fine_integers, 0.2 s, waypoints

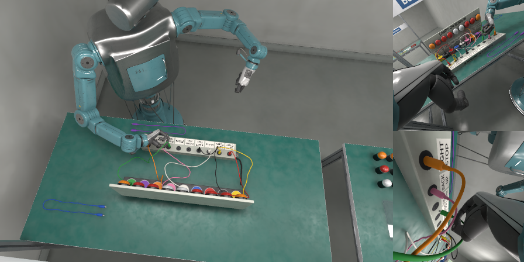R 453 -61 105, 64 60 -48, -72 68 -12, 0, tips 19 41 107, 19 53 108, 7 46 62. L 370 398 189, -17 -20 -96, -77 64 0, 10, tips 18 -29 106, 18 -64 107, 7 -44 75. Base. Camera 912 -203 1293, -35 23 -91, 49 87 3
45267,-6053,10466,-9018,18916,3718,0,1861,4101,10706,1877,5339,10846,654,4563,6227,36989,39759,18900,12239,-26246,1640,977,1800,-2917,10613,1760,-6427,10746,659,-4360,7455,0,0,0

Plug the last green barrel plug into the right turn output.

45273,-6065,10476,-9020,18917,3714,0,1963,5428,9887,2191,4136,10032,654,4566,6247,37012,39754,18879,12238,-26246,1638,962,1814,-2870,10680,1749,-6403,10744,657,-4365,7470,5,20,-1
